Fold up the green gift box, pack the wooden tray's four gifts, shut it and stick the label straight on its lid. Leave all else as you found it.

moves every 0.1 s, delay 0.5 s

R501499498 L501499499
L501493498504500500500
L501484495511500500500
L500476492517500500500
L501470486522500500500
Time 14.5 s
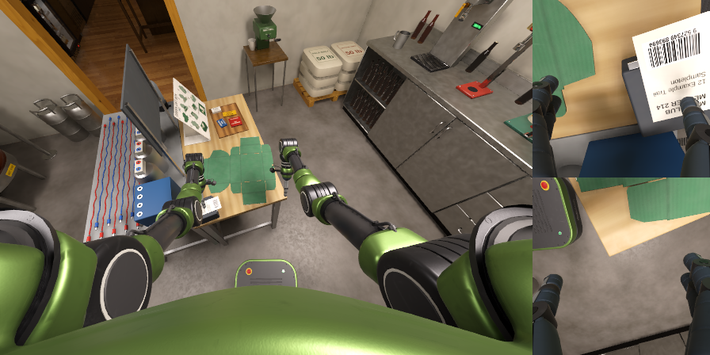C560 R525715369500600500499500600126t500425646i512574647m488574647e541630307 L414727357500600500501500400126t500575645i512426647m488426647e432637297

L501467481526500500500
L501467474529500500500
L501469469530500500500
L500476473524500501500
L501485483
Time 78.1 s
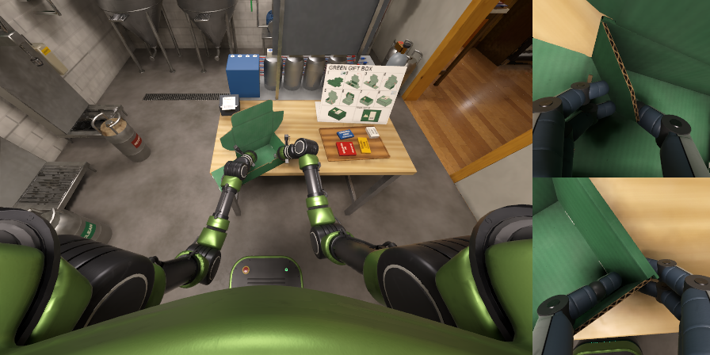C559 R523683392505586551600492503016t500492639i512526646m488523642e550647281 L474686389485581557575471560003t500503644i512479645m488487644e448652264

hold
R497508502499499501500
R499504500500500501500
R500503496500502501500
R500502491500504501500
R499502483500508501500
R498503475500511501500
R496503469500514501500
R494503466500516501500
R491503465500517501500i500482494
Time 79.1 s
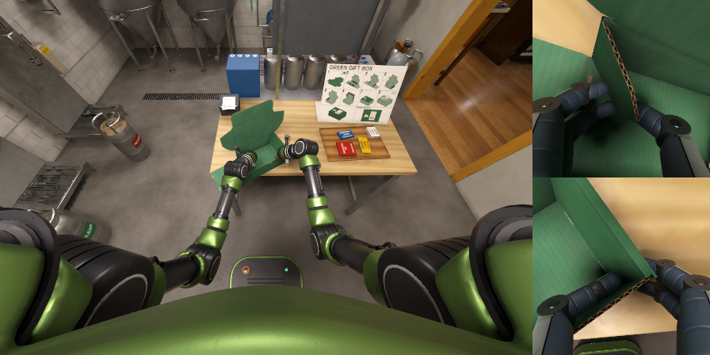C559 R524682390508586551600491501015t500491639i512525646m488521643e550648278 L474686388485581557575471560002t500503643i512479645m488487644e448651263

R490503465500518501500
R489503466500517501500
R489503468500516501500
R489503472500514501500i500484494
R489503476500512501500
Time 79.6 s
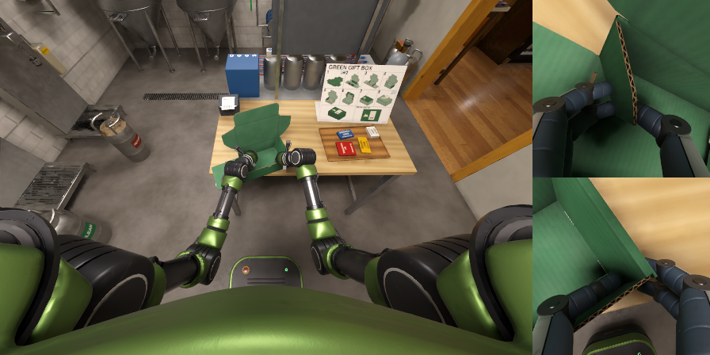C559 R524682379518586548598491481015t500491639i512525646m488522644e550651266 L475686388487581557575471559000t500502643i512484645m488487643e447651263

R490503481501510501500t500503498i500486495m500490498
R492503486501507501500m500491498 Li500511496m500514496
R494503491
R495502495500502501500t500503499
hold
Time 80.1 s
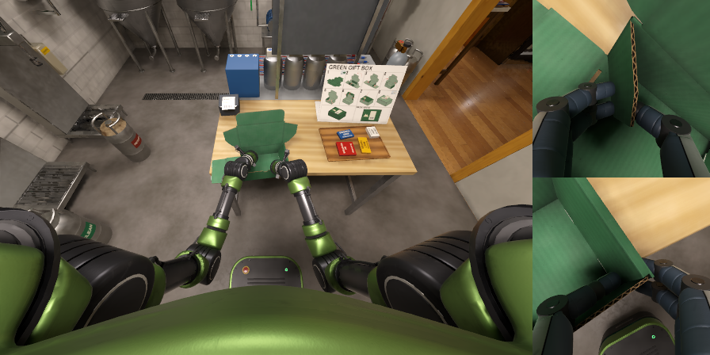C559 R521682367528586543591491460013t500491639i512523646m488519644e551652257 L475687388487581557576471559000t500502643i512486644m488487643e447651263

hold
Rt500508498i500481495m500486497
hold
R498500499499500501500t500504499i500491498m500493499
R499495498498499503500t500497500i500501499m500501499
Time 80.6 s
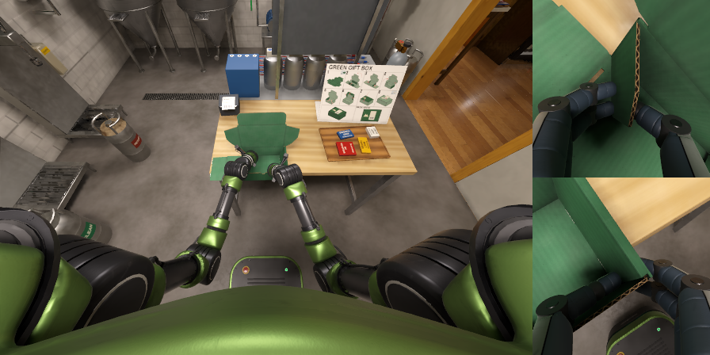C559 R520682363530586542588491454012t500491639i512522646m488519644e551653255 L475686388487581557576471558000t500502643i512487644m488487643e447651263

R500493499496498504500t500495500i500503499m500503499
R502492500494497505500t500495500i500504499m500504499
R504494502493494504500t500497500m500503500
R506496504494490503500
R507497506495487503500
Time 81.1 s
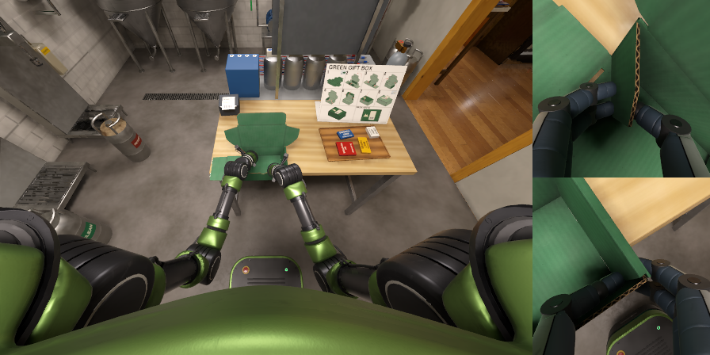C559 R520682363530586541588491454008t500494639i512521647m488518644e551653255 L475686388487581557576471558000t500502643i512487644m488487643e447651263

R507498508496485502500m500501500
R505499512497483501500i500498500
R502501518499480500500
R500503524502479499500
R498505531506480499500t500502500
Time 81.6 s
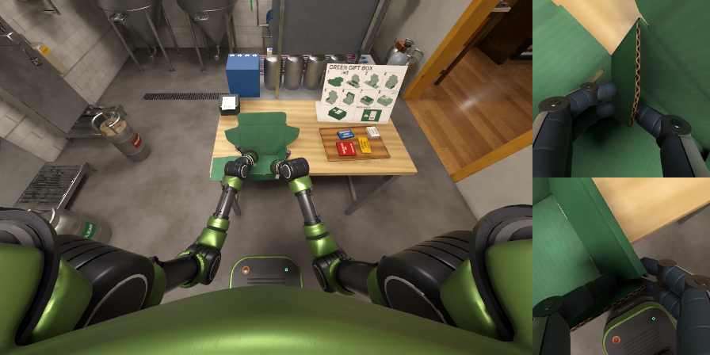C559 R521680363521591535593493464020t500487639i512526646m488522644e551652258 L476687388488581557576470558000t500503643i512487644m488487643e448651263

R496507536508482500500t500501500m500497500
R495509540509485500500i500495499
R495510540508489500500i500493499m500492499 Li500513495
R494512538506493501500i500489498m500488498
R494514533504496501500t500490506i500495499m500498501
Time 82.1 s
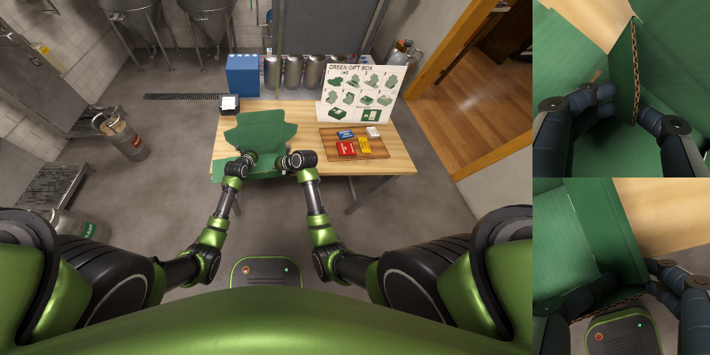C560 R522680370512592538599493487022t500488639i512528647m488526644e550651264 L475687389487581557575470558000t500503643i512487645m488488643e447651263

R493514527t500493505i500493499m500495501
R493513519t500499503i500488498m500490501
Rt500509497i500483497m500483499
Rt500512495i500478496m500479497
Rt500509496i500479496
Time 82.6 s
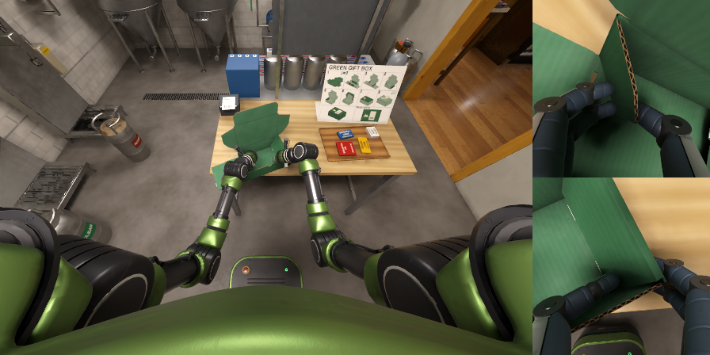C559 R522682385506587549600492502028t500489639i512534647m488534645e550649274 L474687389486581558575470559000t500503644i512483645m488488644e447651264

Rt500504499i500481497m500481498
Rt500499501i500483497m500484499
Rt500497502i500485498m500485500
R495505501t500495502i500487498m500487500
R499503500500500501500t500495502m500488500
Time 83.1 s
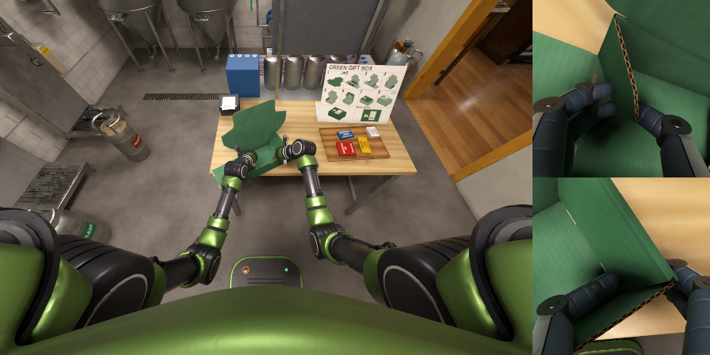C559 R522684391506586550600491502028t500491640i512536647m488538645e549648280 L474686389486581558575471560000t500503644i512483645m488488643e447651263

R503500497500501500500i500488499
R504500492500504500500
R503500486500506500500m500491499
R502500479500510501500i500493499m500494500
R500500473500513501500t500499501i500494499m500495500
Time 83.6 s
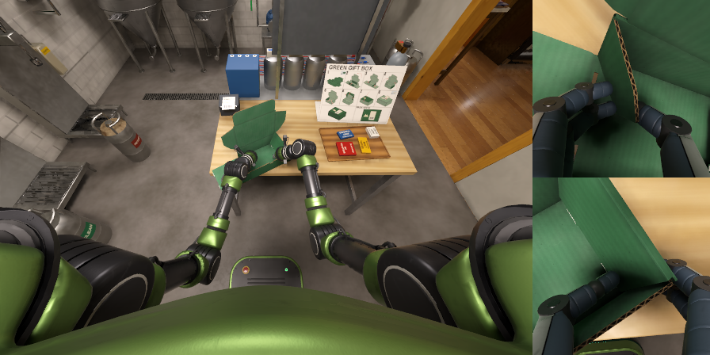C559 R522684391506586550600491502032t500488642i512536647m488538646e549648279 L474686389486581557575471560000t500503644i512483645m488488643e448651263

R497500468500515501500t500498501i500495499m500496500
R495501466500517500500t500497501i500495499m500496500
R492501465500518500500t500497501i500496499
R490501465500518500500t500497501m500497500
R489501467500517500500 Li500510496
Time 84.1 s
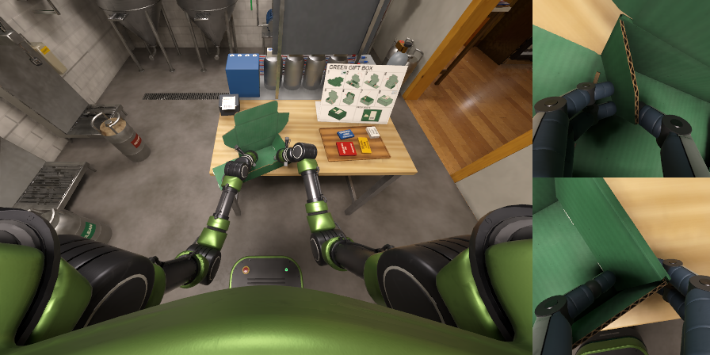C560 R524683385512586550599491492032t500485643i512533647m488535646e549649272 L475687388487581557575471559000t500503644i512485644m488489643e447651263

R489501470500516500500i500495499
R489501475500514500500t500501500
R490501479500511500500t500501499
R492501484500508500500 Li500507497
R494501489500506500500
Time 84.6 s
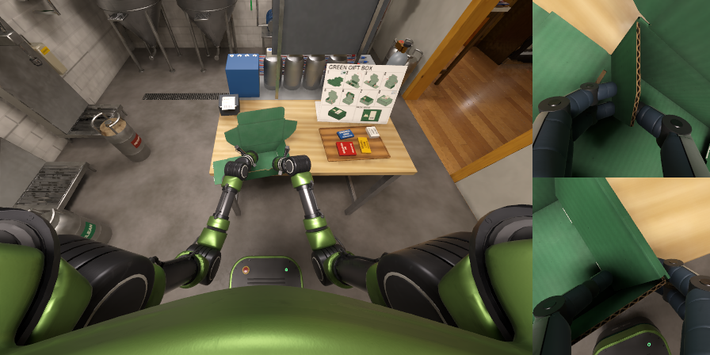C559 R522683373522586546595491471036t500482644i512534647m488535647e550652262 L476687388488581557576471559000t500503643i512488644m488488643e447651263

Rt500502499i500495499m500497500
R497500496t500504499i500494499
hold
hold
hold
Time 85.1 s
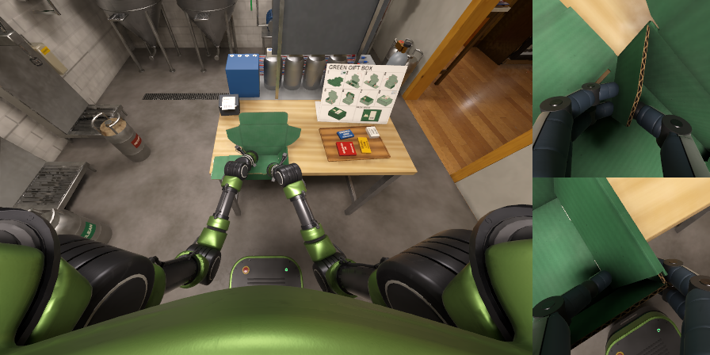C559 R519683364529586542589491455036t500481644i512533647m488534647e551653255 L476686388488581557576471558000t500503643i512489644m488486643e447651263

R501499499498501503500t500501500i500496499m500499500
R503498499497502505500t500501500i500499500
R503497499496502506500t500499500i500501500m500501500
R503496499496501505500t500498500i500503500m500503500
R503495499496499504500t500496500i500504500m500505500
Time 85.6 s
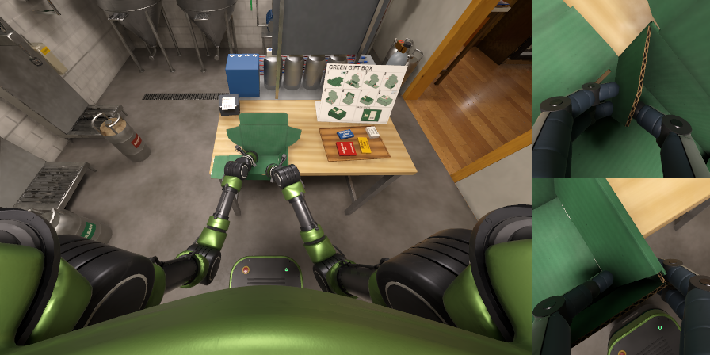C559 R518683363530586541588492454033t500483644i512533647m488533647e551653255 L476686388488581557576471558000t500503643i512489644m488486643e447651263

R503494500496499503500t500496500i500505500m500505500
R503494500497498503500t500480501i500511500m500512500
R503494501497498504500t500471500i500513500m500514500
R503494502497498504500t500470499i500509499m500509500
R503494503496499504500t500478498i500502499m500502500
